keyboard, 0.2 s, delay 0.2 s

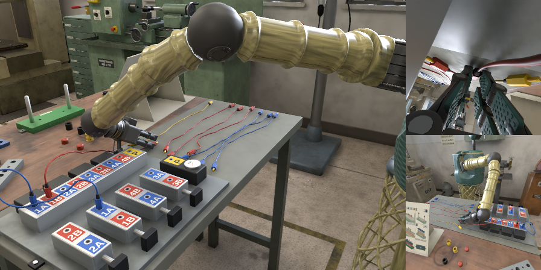R -191 517 1079, 53 56 64, -77 0 64, 15. Camera 548, 0 42 91, 100 1 0

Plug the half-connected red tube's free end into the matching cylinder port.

> r11 s5 x15
